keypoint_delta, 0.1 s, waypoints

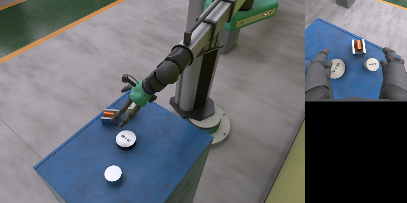R -110 680 603, -64 76 10, 15 0 99, 126, tips 19 -74 147, 18 74 147, -18 74 147, -18 -74 147. Camera 790, 0 73 68, 100 0 0

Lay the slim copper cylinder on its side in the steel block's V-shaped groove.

R503499500499499499499500499t500500500i500499500m500500500r500500500
